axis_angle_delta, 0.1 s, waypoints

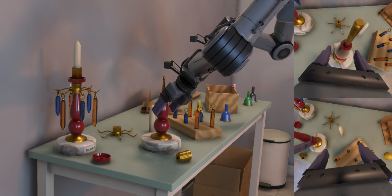R 387 -129 205, 55 16 -82, 27 -96 0, 94. L 424 80 140, 57 -33 -75, -50 -86 0, 72. Base. Camera 21 1584 518, 29 -93 -22, -95 -31 4

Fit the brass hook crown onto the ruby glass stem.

right position: 2.1 1.2 -0.5; rotation: 0.15 -0.07 -0.99 0.8; gripper: 5.6
left position: -1.3 1.1 1.6; rotation: 0.28 -0.06 0.96 1.2
base: 0.0 0.0 0.0
